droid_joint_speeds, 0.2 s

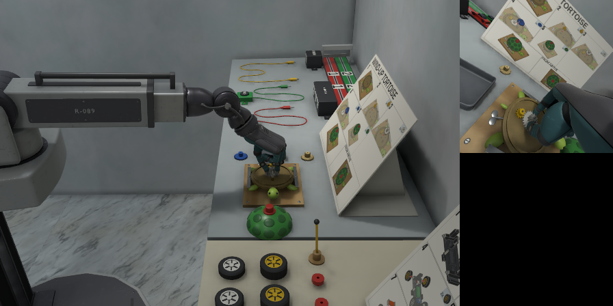R joints 2 84 54 -11 -48 19, 693 -35 52, 1 0 -100, 96 -27 1, 0, tips 15 35 122, 16 64 122, 6 33 76, -8 30 69, -17 31 61. Torso joints 585. Base. Camera 442 -1079 744, 11 85 -51, 99 -16 -5

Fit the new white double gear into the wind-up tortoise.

[0.00, 0.01, 0.002, 0.00, -0.01, 0.00, 1.00, 0.000, 0.000, 0.000, 0.000, 0.000, 0.000, 0.000, 0.000, 0.000, -0.003, 0.000, 0.009, -0.005, 0.000, 0.005, 0.000, 0.000, 0.000, 0.00]
